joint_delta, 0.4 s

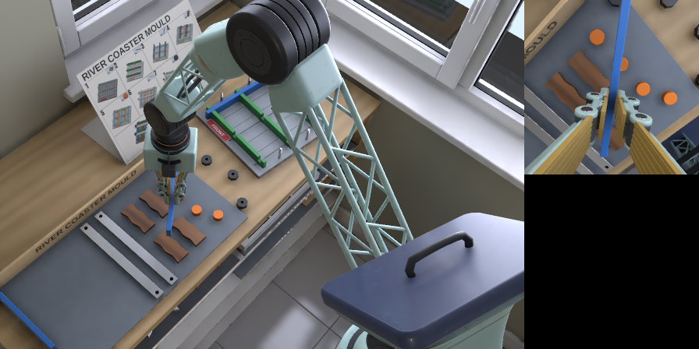R joints 1 37 117 3 27 47, 706 -10 904, 0 2 -100, -77 -64 -1, 11. Torso joints 121. Camera 72 567 2289, 30 -47 -83, -76 -65 9

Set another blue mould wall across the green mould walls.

R580509477475513571489
